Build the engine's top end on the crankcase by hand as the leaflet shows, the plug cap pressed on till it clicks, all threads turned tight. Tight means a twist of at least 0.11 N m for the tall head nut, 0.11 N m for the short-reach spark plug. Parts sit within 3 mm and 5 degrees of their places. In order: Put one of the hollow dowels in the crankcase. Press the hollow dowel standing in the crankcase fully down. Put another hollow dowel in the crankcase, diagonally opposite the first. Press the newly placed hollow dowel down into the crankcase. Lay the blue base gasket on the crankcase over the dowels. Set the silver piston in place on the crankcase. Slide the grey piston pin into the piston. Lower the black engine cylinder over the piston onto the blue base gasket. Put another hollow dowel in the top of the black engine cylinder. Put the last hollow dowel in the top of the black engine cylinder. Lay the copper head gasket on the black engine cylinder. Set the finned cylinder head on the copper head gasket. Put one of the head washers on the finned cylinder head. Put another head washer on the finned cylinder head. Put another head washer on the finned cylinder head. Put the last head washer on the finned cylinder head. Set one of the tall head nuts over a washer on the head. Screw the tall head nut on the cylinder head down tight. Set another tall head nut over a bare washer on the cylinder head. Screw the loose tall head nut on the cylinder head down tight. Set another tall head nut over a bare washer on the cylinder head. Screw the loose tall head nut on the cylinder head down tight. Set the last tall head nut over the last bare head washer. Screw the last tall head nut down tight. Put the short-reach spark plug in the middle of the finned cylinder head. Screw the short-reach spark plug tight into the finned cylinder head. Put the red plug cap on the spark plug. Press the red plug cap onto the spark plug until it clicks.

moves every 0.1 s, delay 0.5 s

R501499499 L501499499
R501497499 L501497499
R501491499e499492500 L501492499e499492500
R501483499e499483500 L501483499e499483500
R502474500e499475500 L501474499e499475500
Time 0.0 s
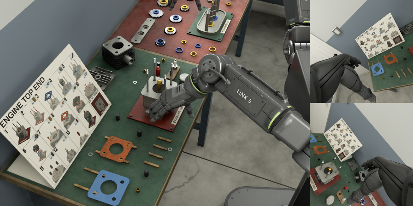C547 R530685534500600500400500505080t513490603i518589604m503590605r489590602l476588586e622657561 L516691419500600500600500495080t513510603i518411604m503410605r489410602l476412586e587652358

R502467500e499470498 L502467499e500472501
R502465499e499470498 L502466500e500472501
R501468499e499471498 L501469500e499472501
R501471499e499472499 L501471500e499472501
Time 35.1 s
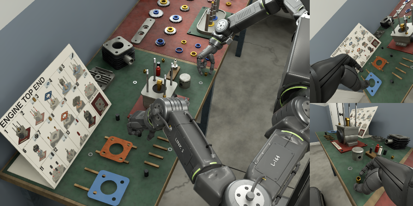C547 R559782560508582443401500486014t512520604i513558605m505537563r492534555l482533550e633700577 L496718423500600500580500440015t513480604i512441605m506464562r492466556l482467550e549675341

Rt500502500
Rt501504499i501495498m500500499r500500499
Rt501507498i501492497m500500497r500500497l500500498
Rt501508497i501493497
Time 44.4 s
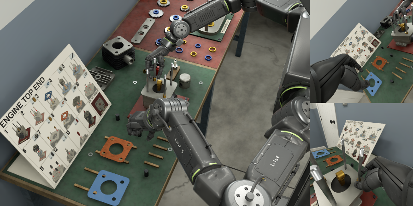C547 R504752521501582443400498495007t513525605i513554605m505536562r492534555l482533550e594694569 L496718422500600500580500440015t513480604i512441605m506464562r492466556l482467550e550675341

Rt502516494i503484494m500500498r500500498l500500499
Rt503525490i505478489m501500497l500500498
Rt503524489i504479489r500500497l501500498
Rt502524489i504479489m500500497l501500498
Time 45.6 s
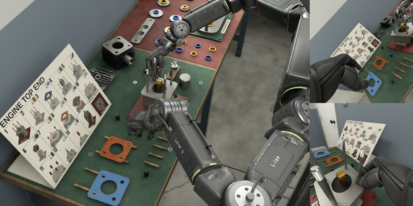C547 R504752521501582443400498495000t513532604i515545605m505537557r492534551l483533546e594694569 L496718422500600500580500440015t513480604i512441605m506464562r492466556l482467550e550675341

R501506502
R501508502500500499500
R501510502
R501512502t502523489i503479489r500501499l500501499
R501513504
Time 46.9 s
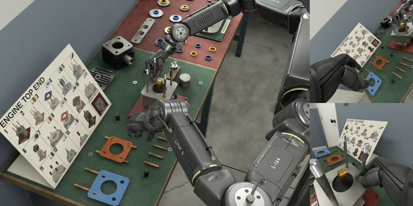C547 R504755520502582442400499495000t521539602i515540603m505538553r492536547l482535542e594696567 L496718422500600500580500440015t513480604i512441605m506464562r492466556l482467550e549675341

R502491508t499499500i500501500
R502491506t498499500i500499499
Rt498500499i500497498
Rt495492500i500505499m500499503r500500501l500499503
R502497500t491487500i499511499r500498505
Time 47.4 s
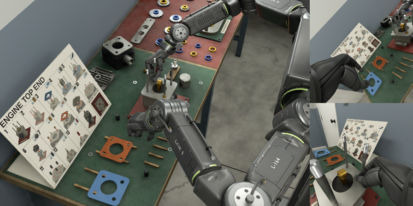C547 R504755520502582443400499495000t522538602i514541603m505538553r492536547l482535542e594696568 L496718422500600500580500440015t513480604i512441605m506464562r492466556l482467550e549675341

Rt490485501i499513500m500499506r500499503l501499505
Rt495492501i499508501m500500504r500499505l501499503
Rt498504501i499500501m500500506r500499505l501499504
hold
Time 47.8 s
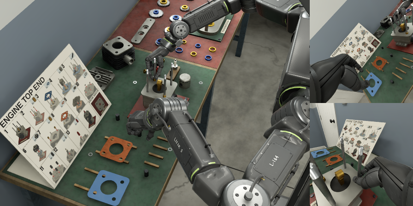C547 R504753522502582443400499495000t522532603i514547605m505538553r492536547l482535542e594694568 L496718423500600500580500440015t513480604i512441605m506464562r492466556l482467550e549675341

Ri500496500l500500502
Ri500496500
Rt500504499
Rt501516495i502486496m500500498r500500498l500500499
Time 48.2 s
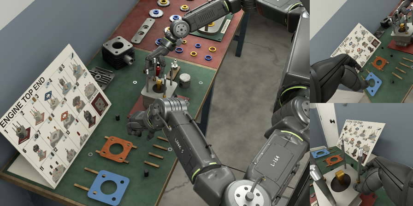C547 R504752522502582443400499495017t513518604i513560605m505537559r492535551l482533547e594694568 L496718423500600500580500440015t513480604i512441605m506464562r492466556l482467550e550675341

Rt500502500i500498500m499500500r499500500l501500500
Rt501509497i502490497m500500499r500500499l500500499
Rt500494502i499505502m500500501r500500501l500500501
R500500500t500493501
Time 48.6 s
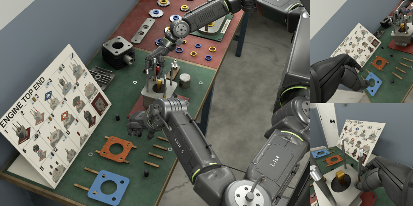C547 R504752522502582443400499495009t513525605i513556605m506537562r492534555l482533550e594694568 L496718422500600500580500440015t513480604i512441605m506464562r492466556l482467550e550675341

Rt500492501i499506501
R501500500t500497500i500502500
Rt500501500
hold
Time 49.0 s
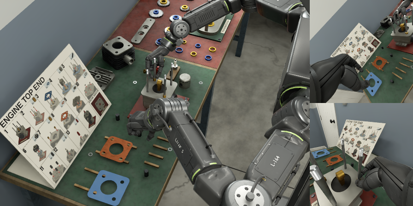C547 R504752522502582443400499495000t513531603i514549604m505537562r491534555l482533550e594694568 L496718422500600500580500440015t513480604i512441605m506464562r492466556l482467550e550675341

hold
hold
Rt500503500i500498500
Rt500505500i500496500
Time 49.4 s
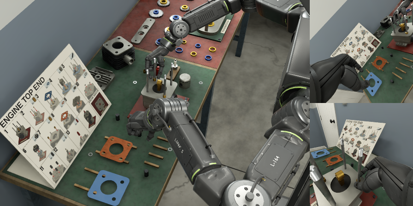C547 R504753522502582443400499495008t513525604i513554605m505537562r492534555l482533550e594694568 L496718422500600500580500440015t513480604i512441605m506464562r492466556l482467550e550675341

Rt500505500i500496500
R502500500t500505500i500495500
Rt500499500i501495500
Ri501495500
R501500500t500508498i501495498l500500499
Rt500511497i501493497m500500498r500500498l500500498
Ri501493497
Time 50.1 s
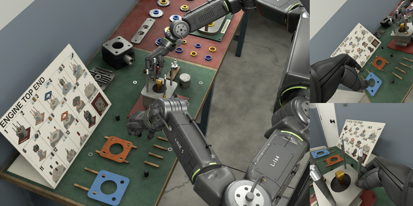C547 R504753522502582443400499495002t513529605i513550605m505537562r492534555l482533550e594694568 L496718422500600500580500440015t513480604i512441605m506464562r492466556l482467550e550675341

Rt500510497i501491497m500500497r500500498l500500498
Ri502490496m500500497r500500498
Rt501511497i502489496r500500498l501501498
Rt501512496i502488495m500500497r500500498l501501498
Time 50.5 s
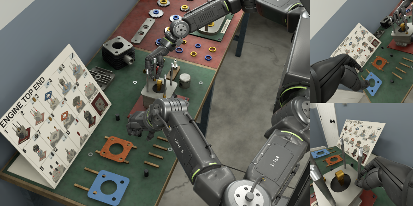C547 R504753522502582443400499495000t513530605i514547606m505537562r492534555l482533550e594694568 L496718422500600500580500440015t513480604i512441605m506464562r492466556l482467550e550675341

Ri501489496r500500498
Rt501514495i502486495m500500497r500500498l500500498
Rt501512496i502489496r500500498
Rt501514495i502486494m500500498r500500498l500500498
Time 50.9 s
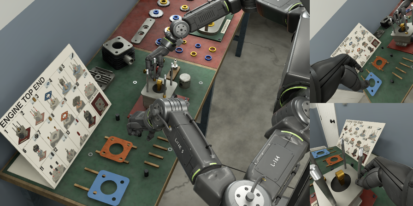C547 R504753522502582443400499495000t513531605i514547605m505537559r492534553l482533548e594694568 L496718422500600500580500440015t513480604i512441605m506464562r492466556l482467550e550675341

R501501500t501512496i501489495m500500498r500501498
R501503500m500501498l500501499
R501505500t501514495i502487495l500501499
R501508500t501517493i502484493r500501499
R501510500t501519492i502482492
R501511500t501521491i502480490
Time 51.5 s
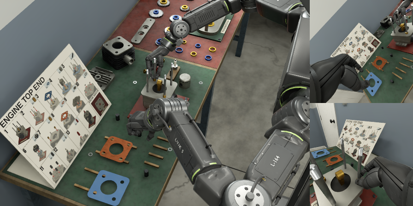C547 R504753522502582443400499495000t513532605i514547605m505537554r492534549l482534544e594694568 L496718422500600500580500440015t513480604i512441605m506464562r492466556l482467550e550675341

R501513500t501523489i503478489r499501499
R501515499t501525488i504477488
R501515499
R502515498
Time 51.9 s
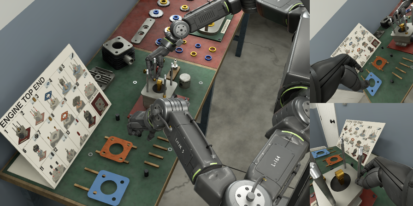C547 R504753522502582443400499495000t514532604i515547605m505538553r492535548l482535543e594695568 L496718422500600500580500440015t513480604i512441605m506464562r492466556l482467550e550675341

Rt499522491i503482492
Rt497516494i502488495m500500501r500500501
Rt496511496i501494498m500499502r500500502l500500501
hold
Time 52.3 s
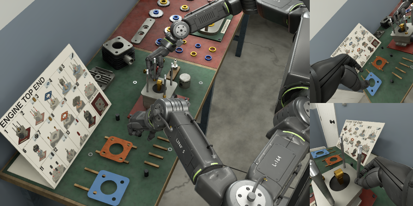C547 R504754522501582442400498496000t516532604i514545605m505538553r491536547l482535543e594696568 L497718422500600500580500440015t513480604i512441605m506464562r492466556l482467550e549675341

R502512494t496507498i500496499m500500502
R502505493t500503500i500498500m500501500r500500499e496497499
R501501493t502500500i501500500m500501499l500500499
R501496493t502499500i500501500m500500498
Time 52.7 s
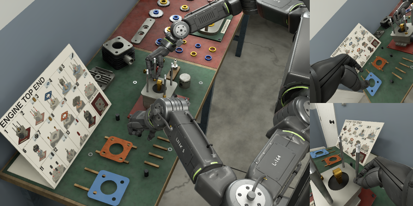C547 R504754523501582442400498496000t519531605i515544604m505538553r491536547l482535543e595697568 L497718423500600500580500440015t513480604i512441605m506464562r492466556l482467550e549675341

R501492493t502499500i500502500
R502492494t502499500i500502500
Rt500496499i500505499m500500501r500500501l501500501
Rt496491499i499512500m500499505l500500502
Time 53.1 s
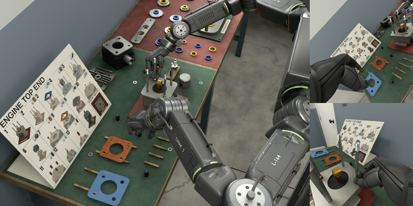C547 R504755524501582442400498496000t518530605i515544604m505538555r491536548l481535544e595696568 L496718423500600500580500440015t513480604i512441605m506464562r492466556l482467550e549675341

Rt495492500i499510501m500499506r500498505l500499503
R501499501t495495500i498506501m500499506r500499504l501498505
Rm500500504r500500502l501499504
Rm500500503r500500502 Lt499501500i500499500
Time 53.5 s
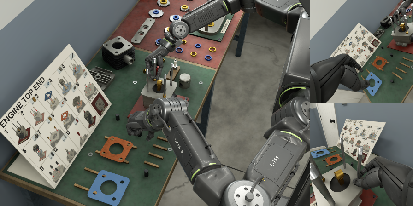C547 R504753522502582443400499495002t519528605i515548605m505538553r491536548l481535543e594694568 L496718422500600500580500440015t513480604i512441605m506464562r492466556l482467550e550676341

Rt499500500l500500502 Lt499507501i500491501
Lt500518501i500481501
Rr500500502 Lt500525499i500475499
Lt500523498i500480498
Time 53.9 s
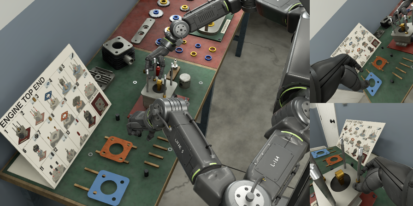C547 R504753522502582443400499495015t514520605i513558605m505536560r491534552l482533547e594694568 L496718423500600500580500440015t513480604i512441605m506464562r492466556l482467550e550675341

Li501489498
hold
hold
hold
R501488500 L495508500500499500500t500492500i499505501
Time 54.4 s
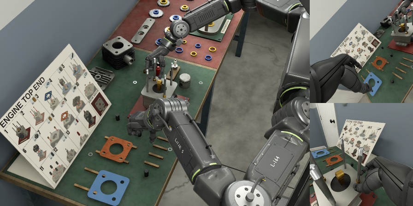C547 R504753522502582443400499495015t513519605i513559605m505536562r491534554l482533550e594694569 L496718422500600500580500440041t513496606i512422606m506464562r492466556l482467550e550675341

R501475500 L488517500500497500500t500488497i499510499
R501458500 L479530500500495500500t500485491i500515491
R501445500e505469506 L473540499500494500500t500487487i500513486
R504437501501500500500e506464506 L468548499500493500500t501489490i501510489e479501517
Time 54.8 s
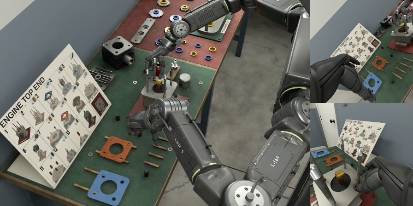C547 R504753522502582443400499495015t513519605i513559605m505536562r491534555l482533550e594694569 L496718422500600500580500440060t512510603i513411604m506464562r492466556l482467550e550675341

R509436504503501500500 L465552499500492501500t500497498i500501500e475501522
R524449514508502499500 L464553499500492501500t501488497i502512498m500500498r500500498l501500498
R539465526513504499500 L463553499499491501500t500498499i500503499m499500500r500499500l501500500
R551477534518505499500 L463553499499491501500i500500497
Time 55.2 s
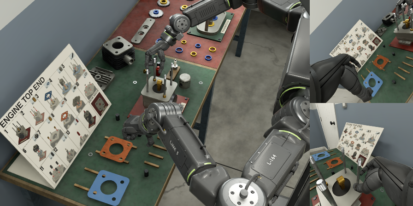C547 R504744522502582443400499496015t513519605i513559605m505536562r491534555l482533550e595690570 L491724423501600500582500442037t513495598i513426599m506464562r492466556l482467550e548676342

R556483538520505499500 L463553500500491501500i499496499m500500501r500500501l500500501
R557485539521505498500 L463553500500492501500
R557486539521505498500 L463553499500492501500
R557485538521505498500 L466552499500492501500e478523536
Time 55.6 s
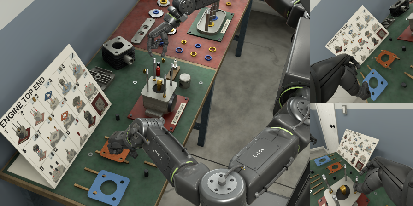C547 R508725525501585447400500497015t513519605i513559605m505536562r491534555l482533550e599678572 L480741422501600500586499450021t513484591i514437593m506464561r492466555l482467549e541676348

R557486538521506498500 L470548499500493502500e481524535
R555487537520506498500 L479540499500495502500
R551490534518505498500 L488530500
R539499525514503498500 L495518500500498501500
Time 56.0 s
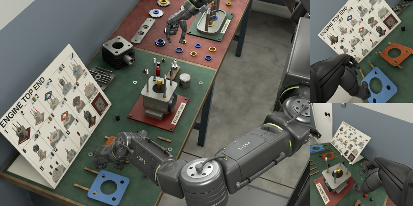C547 R525720538499594467400500503015t513519605i513559605m505536562r491534555l482533550e617671577 L467758422501600500591499458025t513486591i513434591m505464562r492466556l482467550e532681358

R525508516509502498500 L498509500
R513510508
hold
hold
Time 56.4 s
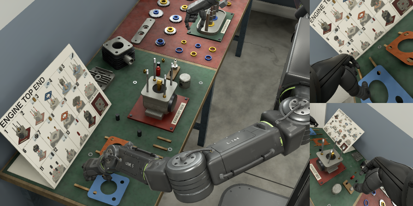C547 R543715551498599489401499510015t513519605i513559605m505536562r491534555l482533550e636673579 L458774422501600500594499465025t513486591i513434591m505464562r492466556l482467550e525688368

L501499499
hold
hold
hold
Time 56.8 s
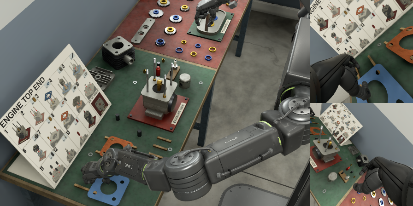C547 R551717557499600499401500513015t513519605i513559605m505536562r491534555l482533550e646677578 L457777422500600500594500466025t513486591i513434591m505464562r492466556l482467550e524691371

hold
hold
hold
hold
hold
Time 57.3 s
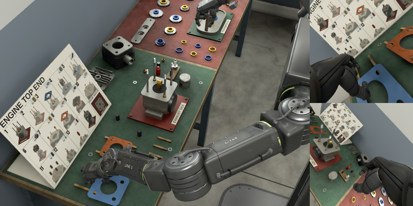C547 R551718557500600499401500513015t513519605i513559605m505536562r491534555l482533550e646677578 L457777422500600500594500466025t513486591i513434591m505464562r492466556l482467550e524691371

L501507499
L500515499
L500521499
L501521500
L501514500
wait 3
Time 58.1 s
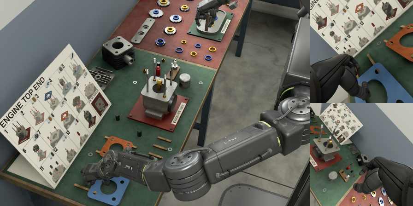C547 R551718557500600499401500513015t513519605i513559605m505536562r491534555l482533550e646677578 L457780421500600500594500466025t513486591i513434591m505464562r492466556l482467550e524692372

hold
Lt501495500i501505501
hold
Li501505500
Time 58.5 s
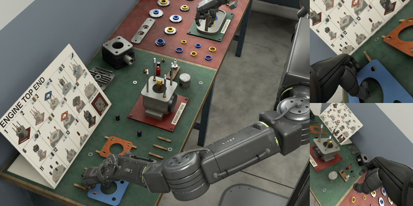C547 R551718557500600499401500513015t513519605i513559605m505536562r491534555l482533550e646677578 L457785421500600500594500466025t513486591i513434591m505464562r492466556l482467550e524696374

Li500505500
Li500505500
Lt500499500i500505500
Lt500497500i501505500
Lt500499499i500501499
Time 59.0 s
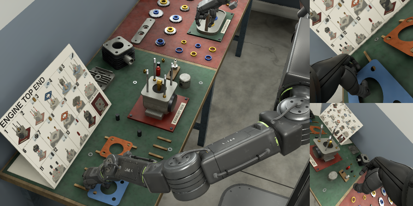C547 R551718557500600499401500513015t513519605i513559605m505536562r491534555l482533550e646677578 L457785422500600500594500466019t514483591i514438592m505464562r492466556l482467550e524696374

Lt500498499i500503499m500500499r500500499l500500499
L501500499t500496499i500504498m500500497r500500497l500500498
Ll501500498
Lt501496499i501505499m500500497r500500497l501500498
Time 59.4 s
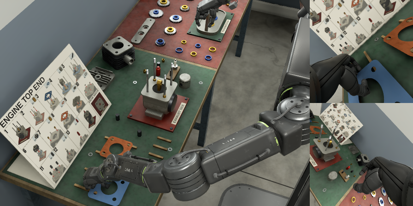C547 R551718557500600499401500513015t513519605i513559605m505536562r491534555l482533550e646677578 L457785422500600500594500466015t514481591i514444592m505464562r492466556l482467550e524696374

Lm500500497l501500498
Lt500497499i501505498r500500498l500500498
Lm500500497r500500498l500500498
hold
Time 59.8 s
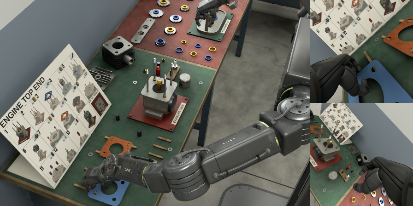C547 R551718557500600499401500513015t513519605i513559605m505536562r491534555l482533550e646677578 L457785422500600500594500466013t514480591i514445592m505464561r492466555l482467549e524696374

L501499500
L501491500m500499499r500499498l500499499
L502481502
L506473511e499483496
L511468521
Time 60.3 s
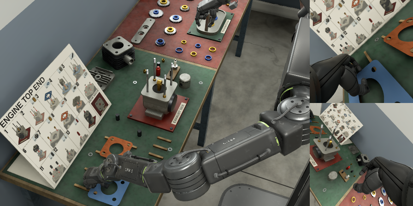C547 R551718557500600499401500513015t513519605i513559605m505536562r491534555l482533550e646677578 L457784421500600500594500466012t514479591i515444592m505464556r492466551l482467546e524696374

L516467531
R501500500 L518467536
L519467539500501500500
L520466540
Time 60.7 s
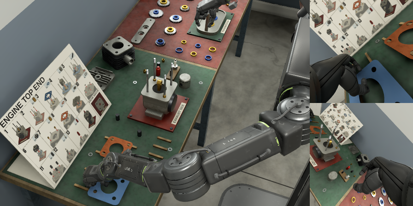C547 R551718557500600499401500513015t513519605i513559605m505536562r491534555l482533550e646677578 L457781422500600500594500466013t514479591i515445592m505463555r492466549l482466545e524694373

L520466540500501499500
L520466539e492484516
Re498498499 L520467539
L520467540500501499500
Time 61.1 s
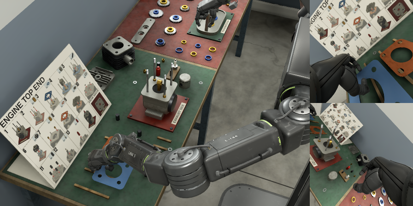C547 R551718557500600499401500513015t513519605i513559605m505536562r491534555l482533550e646677578 L461771432500600500594500466013t514479591i515445592m505463555r492466549l482466545e524689372

L519466539
L519467539
L520466539
L520467539
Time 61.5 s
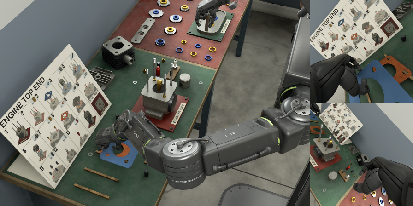C547 R551718557500600499401500513015t513519605i513559605m505536562r491534555l482533550e646677578 L467761443500600500594500465013t514479591i515445592m505463555r492466549l482466545e522685375

L520466539500501499500
L519466539
L520467540e496484533
L520468540e497483535
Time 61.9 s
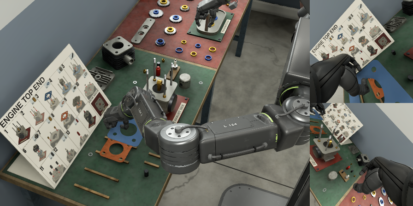C547 R551718557500600499401500513015t513519605i513559605m505536562r491534555l482533550e646676578 L473749458501600499594499465013t514479591i515445592m505463555r492466549l482466545e520679382

L521470541e499483535
L521473542500501500500
L522478544
L522482546500501499500
